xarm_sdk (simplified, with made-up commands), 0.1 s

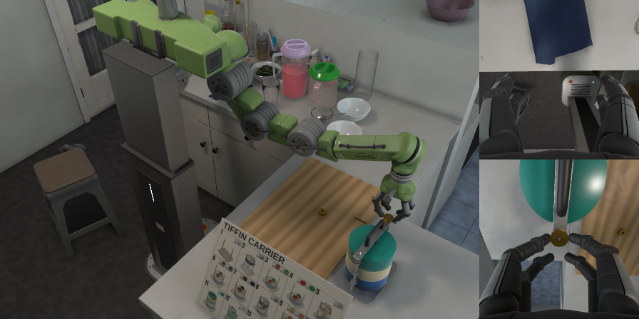R 148 -780 203, 0 0 -100, -8 100 0, 26, tips 18 -19 147, 18 22 146, -18 16 146, -18 -16 146. L 459 263 151, 0 0 -100, 0 -100 0, 126, tips 18 74 147, 18 -74 147, -18 -74 147, -18 74 147. Base. Camera -818 -1088 1253, 54 52 -66, 66 -75 -5
right.set_servo_cartesian([147.6, -779.8, 203.1, -179.8, -0.2, -175.2])
right.set_gripper_position(174)
right.move_thumb(18.0, -19.3, 147.2)
right.move_index(18.4, 22.4, 146.5)
right.move_middle(-18.4, 16.4, 146.3)
right.move_ring(-18.4, -16.4, 146.1)
left.set_servo_cartesian([459.3, 262.9, 151.1, -179.9, 0.0, 0.0])
left.set_gripper_position(850)
left.move_thumb(18.4, 74.0, 146.6)
left.move_index(18.4, -74.1, 146.5)
left.move_middle(-18.4, -74.1, 146.5)
left.move_ring(-18.4, 74.1, 146.5)
base.move(0.0, 0.0, 0.0)

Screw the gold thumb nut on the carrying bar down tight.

right.set_servo_cartesian([148.1, -780.3, 201.9, -179.8, -0.3, -175.7])
right.set_gripper_position(107)
right.move_thumb(18.0, -11.3, 144.2)
right.move_index(18.4, 9.4, 143.5)
right.move_middle(-18.4, 7.4, 143.3)
right.move_ring(-18.4, -7.4, 143.2)
